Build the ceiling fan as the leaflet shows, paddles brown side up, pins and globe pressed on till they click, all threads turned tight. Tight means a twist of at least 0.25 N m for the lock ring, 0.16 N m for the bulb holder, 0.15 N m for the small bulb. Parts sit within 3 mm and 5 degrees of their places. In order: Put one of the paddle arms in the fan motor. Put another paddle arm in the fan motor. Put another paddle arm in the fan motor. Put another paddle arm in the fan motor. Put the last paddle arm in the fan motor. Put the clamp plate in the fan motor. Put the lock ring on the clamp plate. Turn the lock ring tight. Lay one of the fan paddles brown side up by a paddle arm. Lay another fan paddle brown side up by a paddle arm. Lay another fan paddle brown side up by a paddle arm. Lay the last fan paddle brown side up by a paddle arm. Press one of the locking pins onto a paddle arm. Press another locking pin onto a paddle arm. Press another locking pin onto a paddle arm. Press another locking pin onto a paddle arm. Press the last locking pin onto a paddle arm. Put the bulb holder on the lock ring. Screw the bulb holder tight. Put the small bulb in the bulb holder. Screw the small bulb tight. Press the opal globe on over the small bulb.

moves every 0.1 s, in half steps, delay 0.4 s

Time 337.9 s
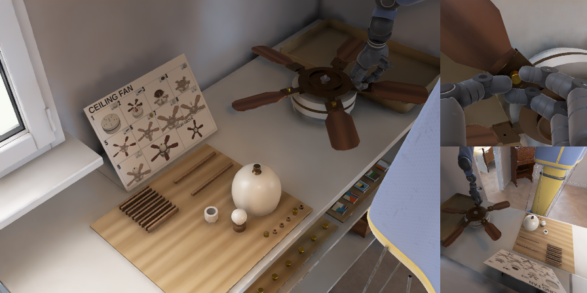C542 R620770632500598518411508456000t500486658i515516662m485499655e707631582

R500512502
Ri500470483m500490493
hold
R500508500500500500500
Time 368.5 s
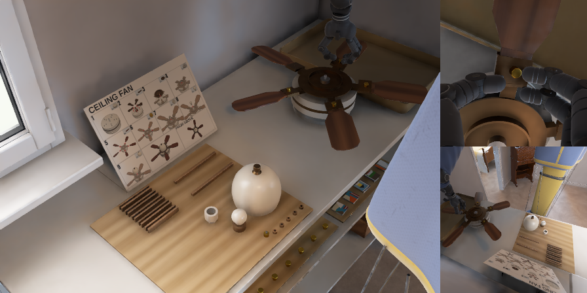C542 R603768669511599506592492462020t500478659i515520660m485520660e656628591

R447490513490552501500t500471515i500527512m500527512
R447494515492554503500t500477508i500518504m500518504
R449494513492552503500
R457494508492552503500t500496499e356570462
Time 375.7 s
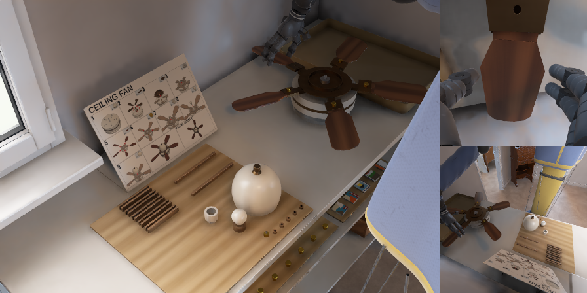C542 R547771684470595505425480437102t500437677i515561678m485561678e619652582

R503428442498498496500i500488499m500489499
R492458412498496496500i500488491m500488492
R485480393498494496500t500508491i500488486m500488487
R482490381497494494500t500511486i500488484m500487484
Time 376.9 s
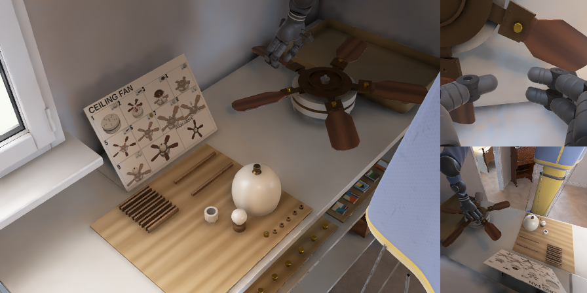C542 R543751636477597503429486431035t500468658i515526660m485527660e657635591

R479496369497494494500t500504500e468506499
R476498368497494494500t500504500e468508499
R479496369497494494500t500500499i500499500m500499500
R480500367497492492500t500501500i500500501
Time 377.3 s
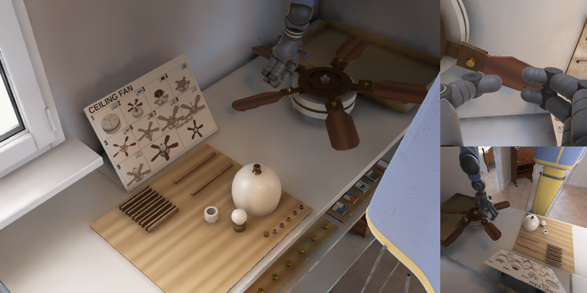C542 R539751608481598502432489428024t500474658i515520660m485521660e658636591

R479496369497492492500t500501500i500499500
R479498369497494492500i500501500e435510492
R479496369499494494500t500502500e425490491
R478496367499494494500e421488489
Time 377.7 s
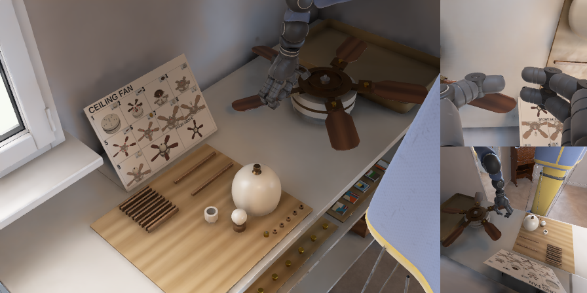C542 R535751579485599501435491425020t500477658i515519660m485520660e652637590

R479498369499494494500e410472486
R480498369499494494500e402466480
R480496369499494492500e397468475
R481502371499494492500e393470467
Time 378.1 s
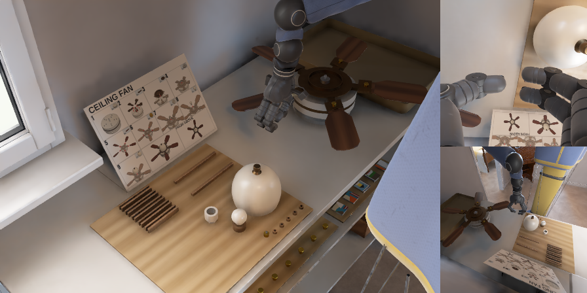C542 R531750554489599500438493422019t500478658i515520660m485519660e637636589

R481508371499494494500e392488459
R481526375499494494500e402522456
R484546385499494494500e412550454
R486560407500496496500e428556456
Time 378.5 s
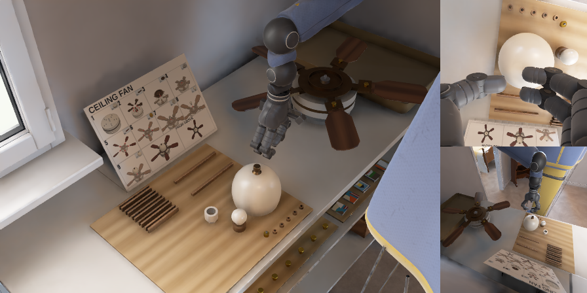C542 R526751522494600500442497419018t500479658i515520660m485519660e615630584

R490572429500496496500
R491582449
R495590464
R496592478
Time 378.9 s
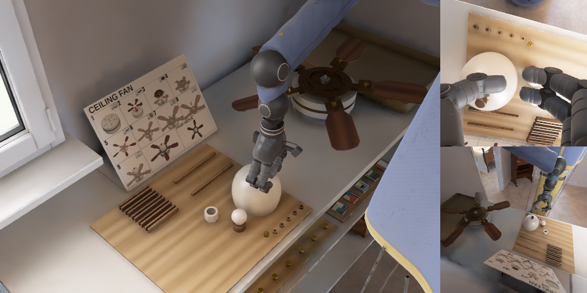C542 R522758497498600500445499417018t500479658i515520660m485519660e591633573

R499586488e499558484
R499562494
R500538496
R500516496
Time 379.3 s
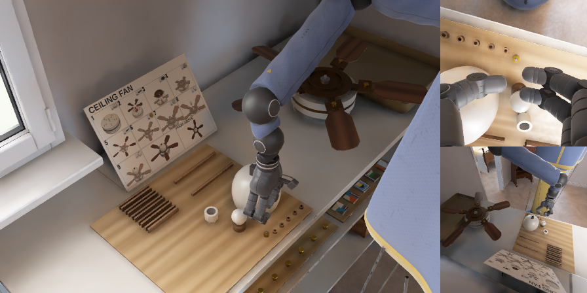C542 R521777487500600500446500416018t500479658i515520660m485519660e581647565

hold
hold
hold
hold
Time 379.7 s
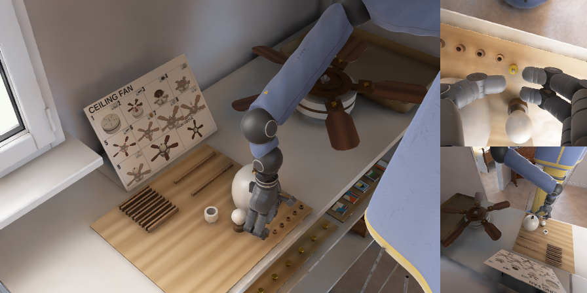C542 R521790486500600500446500416018t500479658i515520660m485519660e581657562

hold
R498500498
hold
R500498498
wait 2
R500512498
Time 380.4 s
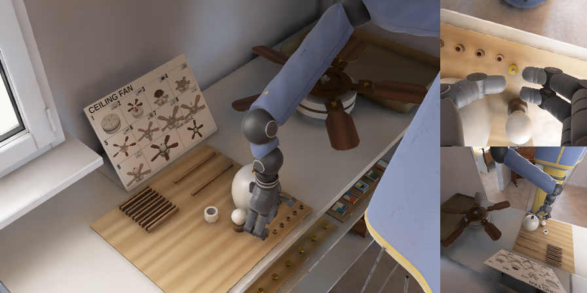C542 R521790486500600500446500416018t500479658i515520660m485519660e581658562

R500524500500498498500
R500524500
R500518498
R500514496
R500512496
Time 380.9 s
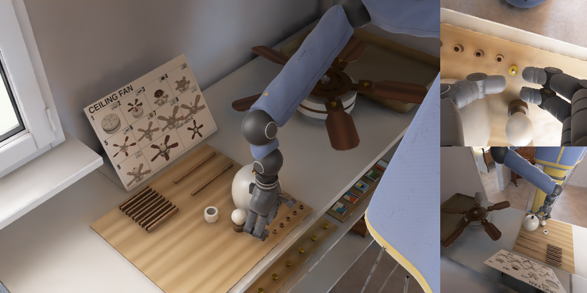C542 R521792486500600500446500416018t500479658i515520660m485519660e581659562

hold
R498500498
Rt500504500i500496500m500496500
Ri500495500m500495500
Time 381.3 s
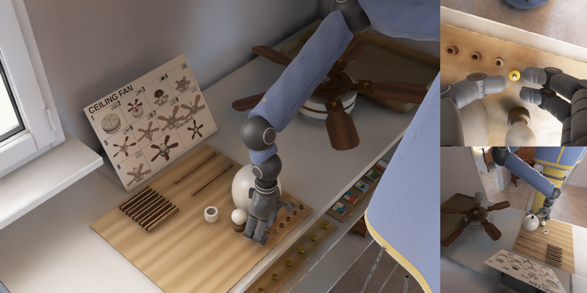C542 R521796487501600500447500415018t500479658i515520660m485519660e581662561

Rt500504500i500495500m500495500
Rt500503500i500495500m500495500
Rt500503500i500495500m500495500
Rt500500501i500498500m500495500
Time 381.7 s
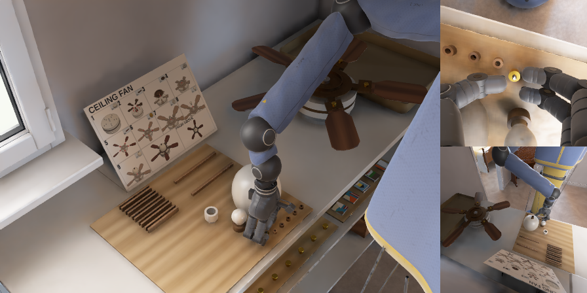C542 R520797487500600500447500415015t500481658i515518660m485518660e581662561

Rt500498500i500500499m500495500
Rt500501499i500498499m500500499
Rt500503498i500496498m500499499
Rt500506497i500495498m500499498
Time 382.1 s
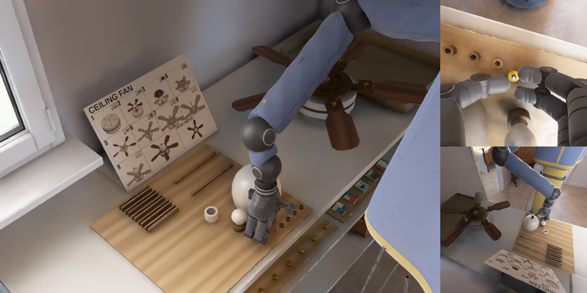C542 R520797487500600500447500415007t500484659i515514661m485512660e581662561

Rm500498499
Ri500494497
hold
hold
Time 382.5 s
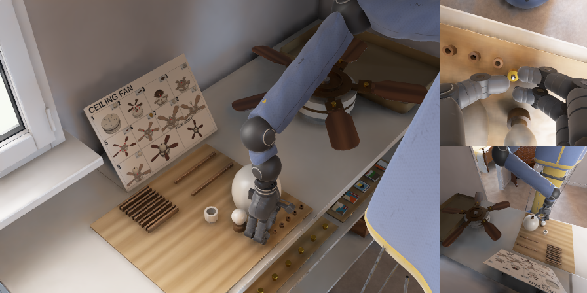C542 R520797487500600500447500415006t500483659i515514661m485509659e581662561

R500480496500500502500
R500462496501498506500
R497466492504488522500e528480526
R497482486505480538500e553496535
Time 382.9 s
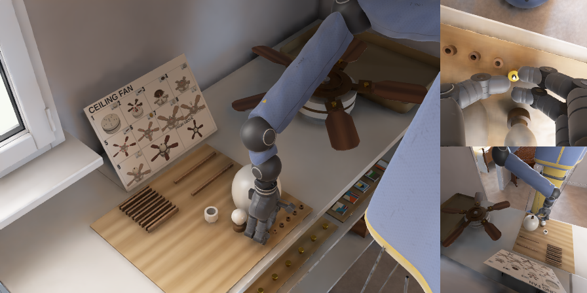C542 R520797487500600500447500415005t500484659i515514661m485508658e581662561

R499494484504478546500e580514543
R499498484500476548500e605528547
R499500486500478544500
R497500488498482540500
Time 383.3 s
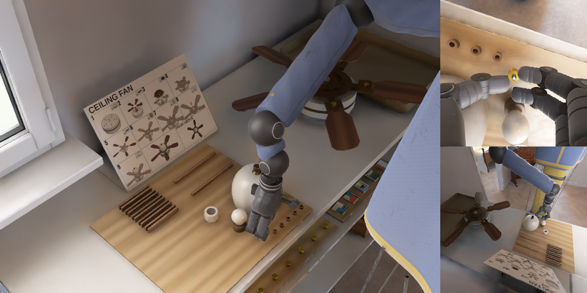C542 R520791486489599501452496412004t500484659i515514661m485508658e584659564

R495500488495482539500
R497502490495482539500e638566522
R497500490496482541500e642576512
R497502492492480543500e642582498
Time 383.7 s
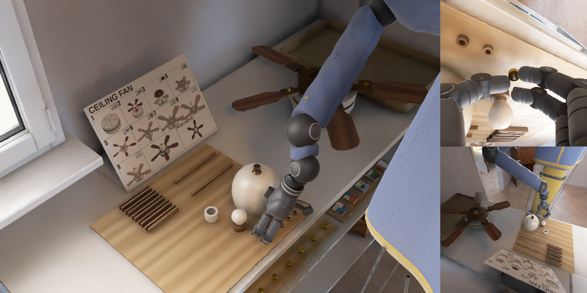C542 R518791483458591498471484406004t500484659i515514661m485508658e602664572

R495504492490478545500e635582486
R495506494491482539500e599564483
R498510496494488529500
R498508496495494516500
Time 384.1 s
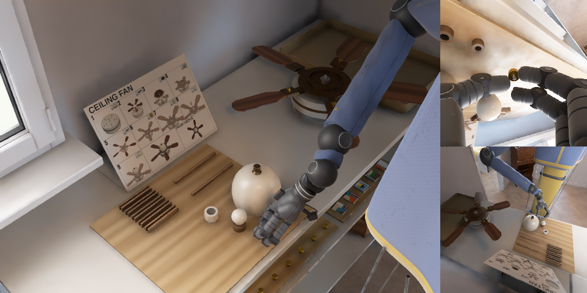C542 R517791481439579489486476404004t500484659i515514661m485508658e626676576

Rt500504498i500493496
R500500496
R500500496500500502500
hold
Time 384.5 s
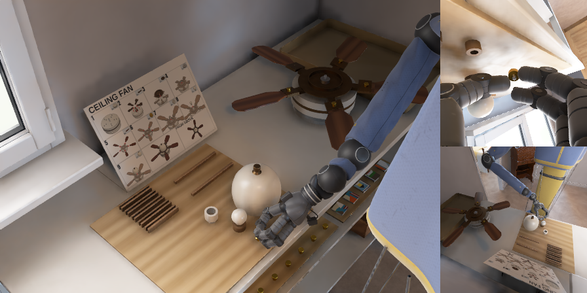C542 R516792479424560476506470405004t500484659i515514661m485508658e645688574

hold
R502504498
R502512498
R502514498t500503499
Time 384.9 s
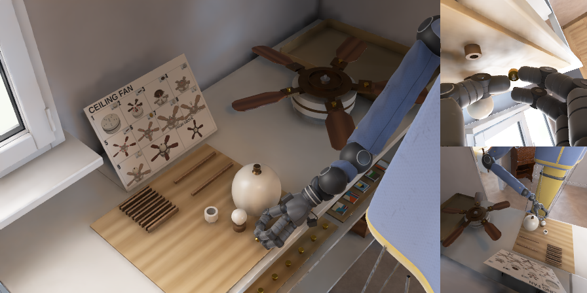C542 R516792479422557475508469405004t500484659i515514661m485508658e647690573

R500510498
R502506498502500500500
R504502500i500494497e516510495
R504500500502500502500e528516494
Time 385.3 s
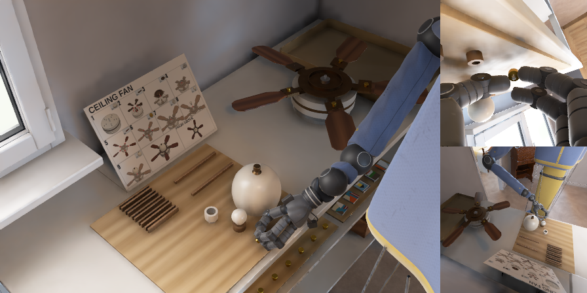C542 R516794479422557475508469405004t500484659i515514661m485508658e647691573

R506502499e529516491
R504502500502500500500e522510494
hold
R498498498
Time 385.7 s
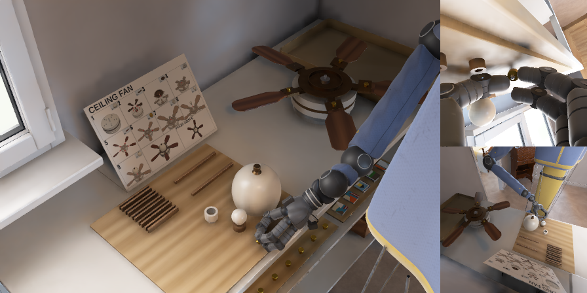C542 R517796479422557475508470405005t500483660i515514660m485508658e649693572

hold
Ri500495498
Rt500502499i500498499
Rt500499500i500501500
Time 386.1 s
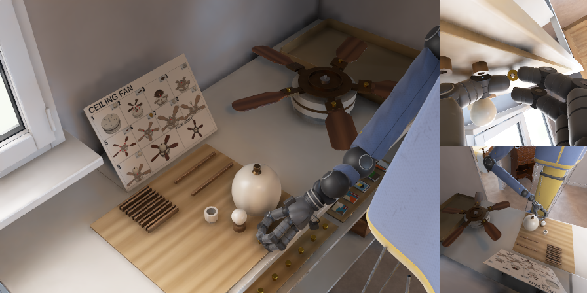C542 R517796479422557476508471405005t500483660i515514660m485508658e653695570

Rt500498500i500502500m500502500
Rt500496500i500503500m500504500
Rt500495500i500506500m500510501
Rt500496499i500504500m500510501
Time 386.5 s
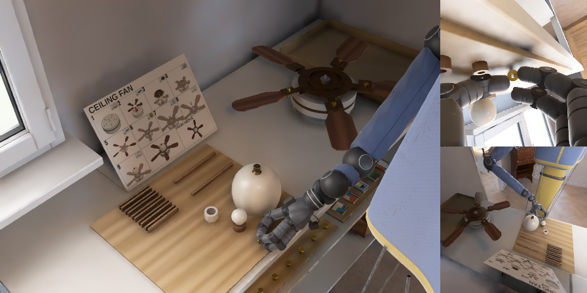C542 R517796480422557476508471405005t500484660i515514660m485508658e653695570

Rm500508501
Rm500504501
hold
hold
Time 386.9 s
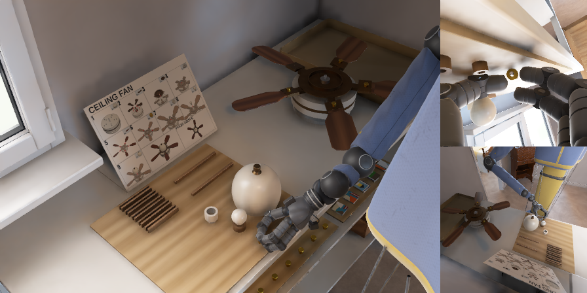C542 R517796480422557476508471405013t500480659i515518660m485513659e653695570

hold
R504478500
R508460501501500494500
R504466498506500475500t500501500
R495484492512502459500t500501500e404430530
R489494493514502453500e372424523
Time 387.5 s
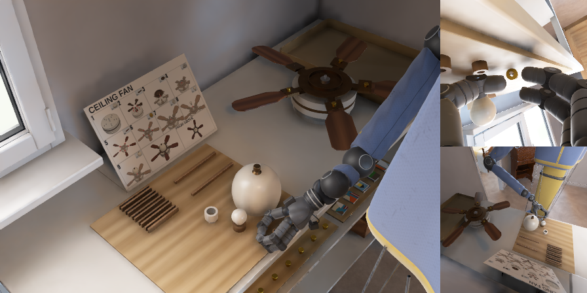C542 R517796479422557476508471405018t500479658i515519660m485519660e652695570

R490498495514500453500e362430508
R492496495514500453500e353434495
R492496495514502453500e341438478
R490498495514502453500e336440462
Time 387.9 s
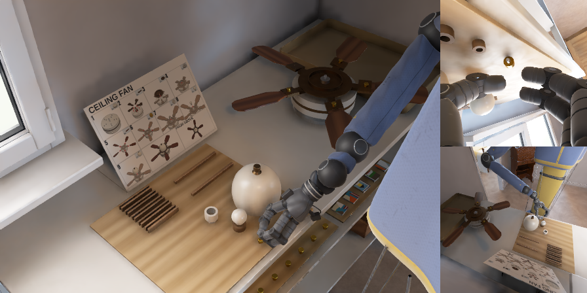C542 R518790480429567478504473404018t500478658i515519660m485519660e644686575

R488500497516502450500e337450446
R490500497515502446500e349474431
R490500495514504453500e373486431
R493504495511502465500e404492440
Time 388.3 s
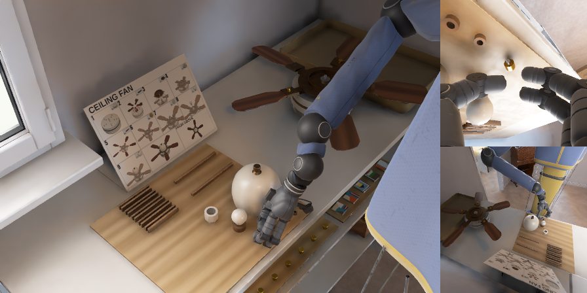C542 R517791479454588486496482402018t500479658i515519660m485519660e615673574

R496506496508502477500
hold
R502500498502500496500
hold
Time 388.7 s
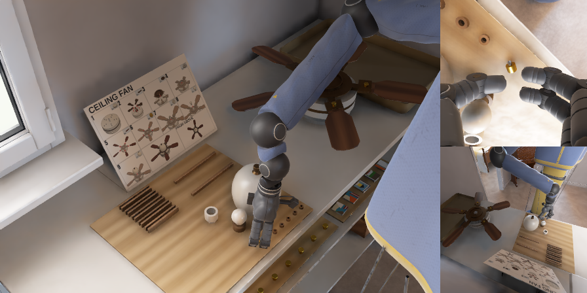C542 R515791479489599496490495401018t500479658i515519660m485519660e586666562

hold
R498506500502508500500
R500516502502514498500
R500518502502514498500
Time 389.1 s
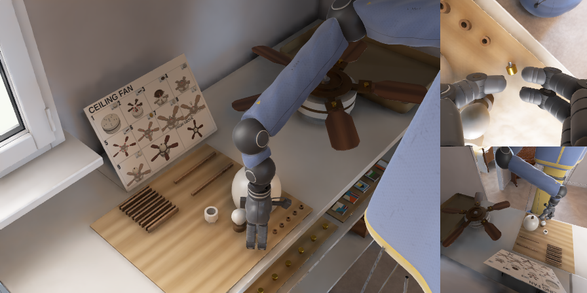C542 R515792479499600499489499401018t500479658i515519660m485519660e578666557

R500516500502512500500
R500514498
R500512498
R500510498
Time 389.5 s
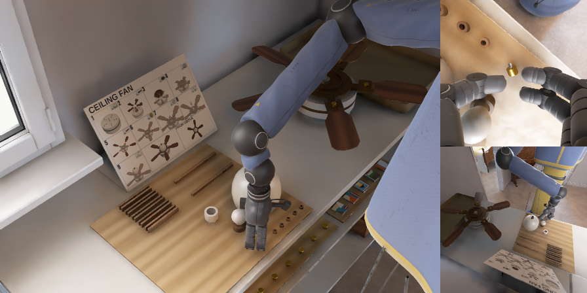C542 R515794479500600500484500401018t500479658i515519660m485519660e578667556

R500508498
hold
hold
Rt500504500i500495499m500496500
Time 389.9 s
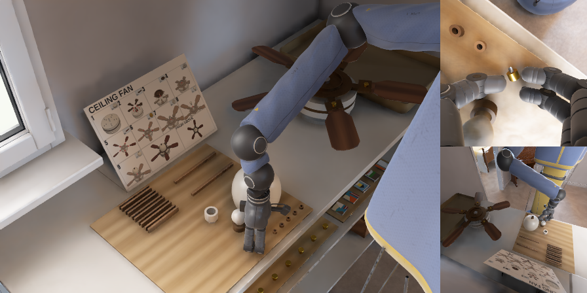C542 R515797480501600501478501402018t500479658i515519660m485519660e578670555

Rt500505500m500495500
Ri500495500
Rt500504500i500495500m500495500
Rt500498500i500500501m500495500
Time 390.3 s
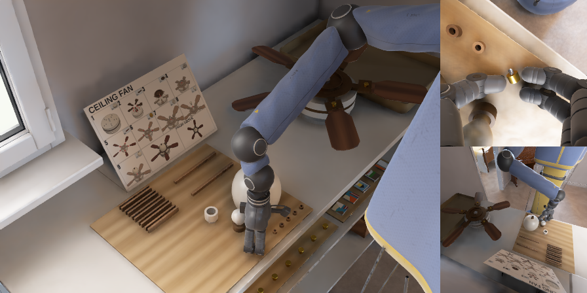C542 R515799480500600501478501402018t500479658i515519660m485519660e578671555

Rt500498500i500501500m500495500
Rm500495500
Rt500501500i500499499m500501500
Rt500503499i500497499m500500499
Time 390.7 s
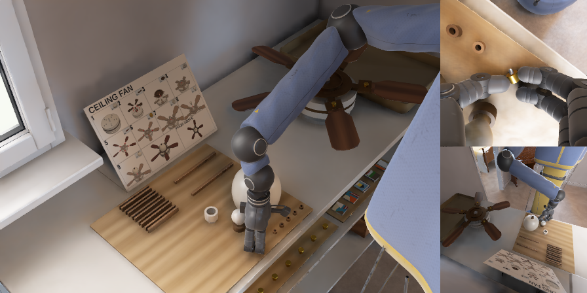C542 R515799480500600501478501402007t500484659i515514660m485513660e578671555

Rt500505498i500495498m500499499
Rt500505497i500495498m500497498
Rt500504498
Ri500495498m500498499
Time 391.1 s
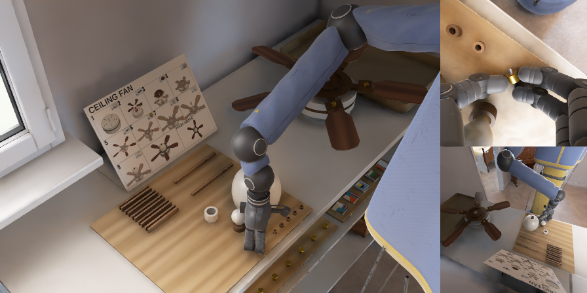C542 R515799480500600501478501402008t500482659i515515660m485510660e578671555

hold
Rt500504499
R500496498i500494498
R502480498
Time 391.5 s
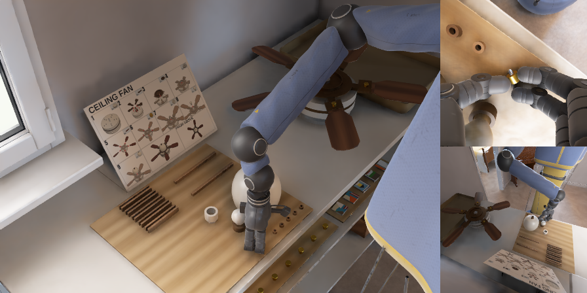C542 R515799480500600501478501402004t500485658i515514660m485508658e578671555

R504464502499502506500e514474521
R520462516496504522500e553452558
R537472531495506539500e596446584
R543480534494506545500e628472585
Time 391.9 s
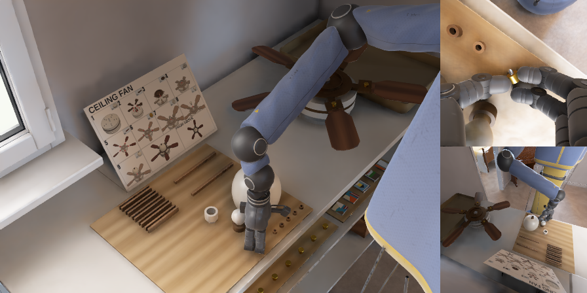C542 R516798480500600501478501402003t500485658i515514660m485507658e578671555

R541484529494506543500e649508573
R536490527494506541500e664530560
R532490525495506539500e667536548
R532492525497506538500e666538534
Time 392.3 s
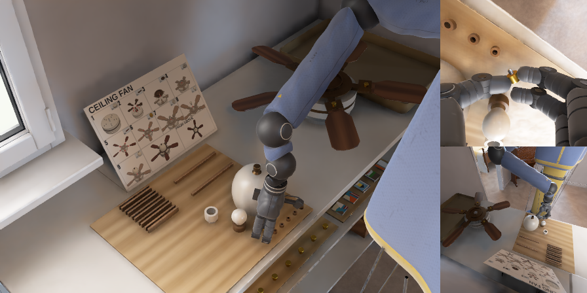C542 R520792485481598499476494403003t500485658i515514661m485507658e589662566

R530492523497506538500e672548521
R530492523497504536500e683566502
R530492525497504536500e687580482
R531492527500506540500t500504498i500493496m500499500e680580468
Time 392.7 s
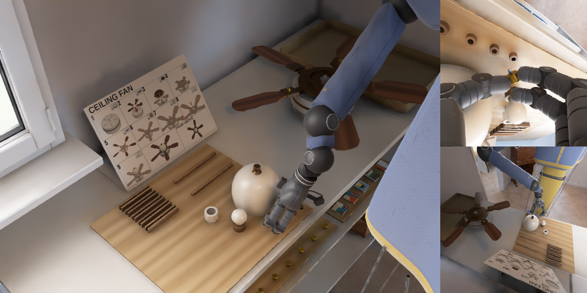C542 R527789491454589497475484405003t500485658i515514661m485507658e619665578

R535494531500508544500
R539494533500508546500
R541492537501508552500
R544492538503510556500
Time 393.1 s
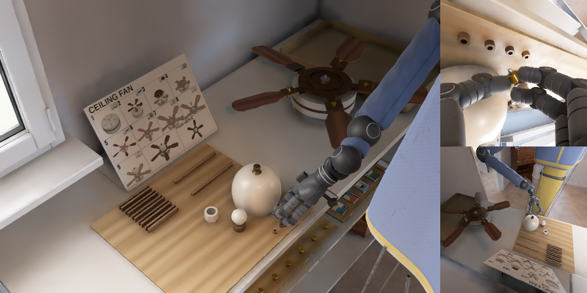C542 R533787496433574497476476406003t500485658i515514661m485507658e654678579

R544500540505510556500e579556445
R541510537505510552500e552556447
R528520524503506538500
R517530509504504520500
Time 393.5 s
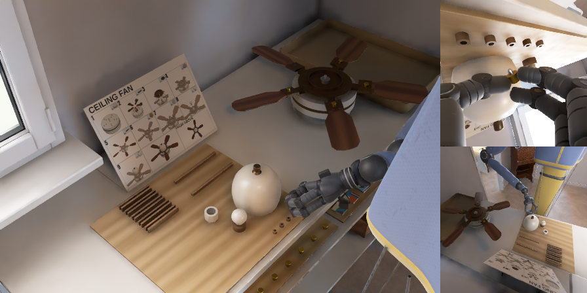C542 R540785504412548501481468407002t500485658i515513660m485506658e683690571

R504522500
R500510496500502504500
hold
R502500498
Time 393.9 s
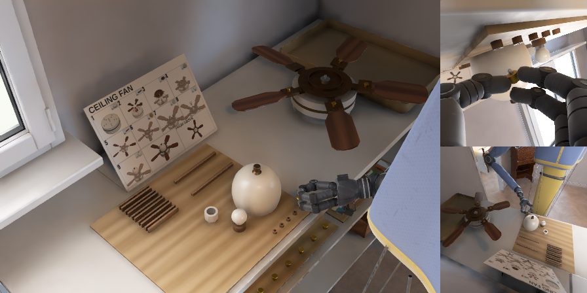C542 R547786511402521506487464408002t500485658i515513660m485506658e695701561

hold
hold
R502504498
R502508498
